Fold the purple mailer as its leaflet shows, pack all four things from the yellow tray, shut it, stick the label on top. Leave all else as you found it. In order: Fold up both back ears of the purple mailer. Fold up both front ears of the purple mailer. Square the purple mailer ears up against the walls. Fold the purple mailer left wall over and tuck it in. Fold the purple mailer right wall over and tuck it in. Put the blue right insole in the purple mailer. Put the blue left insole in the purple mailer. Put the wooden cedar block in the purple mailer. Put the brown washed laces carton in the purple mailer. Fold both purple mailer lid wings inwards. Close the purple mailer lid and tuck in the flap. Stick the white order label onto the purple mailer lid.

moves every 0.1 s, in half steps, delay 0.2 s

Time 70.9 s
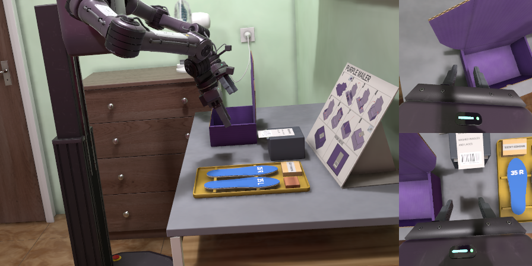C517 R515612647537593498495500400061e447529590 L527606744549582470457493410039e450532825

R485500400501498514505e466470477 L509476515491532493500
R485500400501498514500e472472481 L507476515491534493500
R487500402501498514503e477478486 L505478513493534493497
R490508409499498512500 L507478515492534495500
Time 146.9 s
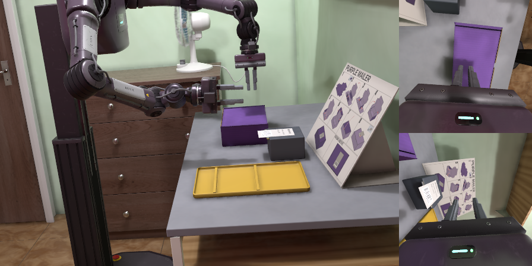C517 R529587644600505493505400499034e414556596 L541598704498598479400500508012e491512770

hold
R498500502
R498504502e508506499 Le501500494
R498510502e506512499 Le502504496
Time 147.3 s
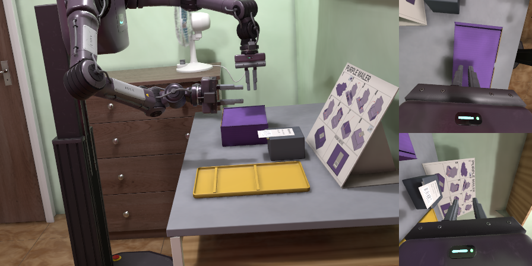C517 R528587644600505493505400499034e415556596 L541598705498598479400500508012e491512770

R498516502e504518500 Le500508496
R498520504e504524502 L498496502e500512496
R498524504e502530502 Le500514498
R498528502e502534500 Le500516498
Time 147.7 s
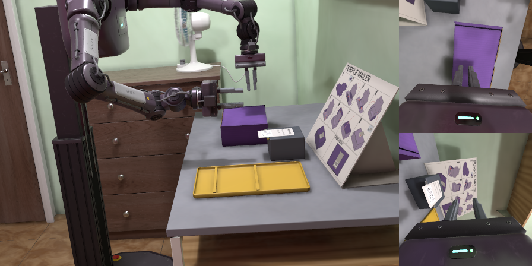C517 R528590644600505493505400499034e415558596 L541598705499598479400500508012e491513771

R498532502e504536500 Le500518498
R498536502e504540502 Le500520496
R498538502e502542502 Le500520496
R498538502e502542502 Le500522496
